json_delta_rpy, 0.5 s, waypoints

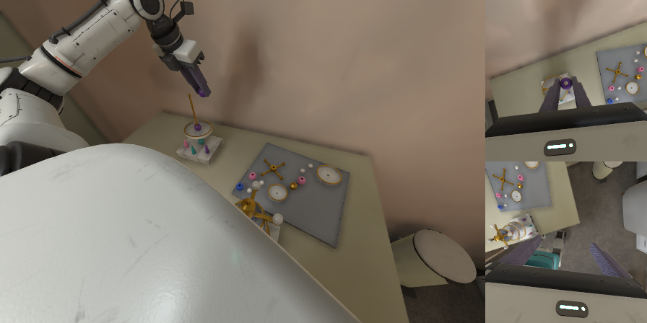R 325 -181 474, 0 0 -100, 0 -100 0, 128. L 423 545 303, 42 10 -90, 23 -97 1, 30. Base. Head 45 49. Camera 126 55 563, 47 46 -75, 70 -71 0

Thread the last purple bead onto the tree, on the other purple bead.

{"right": {"position": {"x": 0.1, "y": 0.0, "z": 0.0}}, "left": {"position": {"x": -20.6, "y": 62.3, "z": 2.4}, "rotation": {"roll": 0.3, "pitch": -0.1, "yaw": 2.0}, "grip": 0.19}, "base": {"forward": 0.1, "left": 0.0, "turn_left": 0.0}}
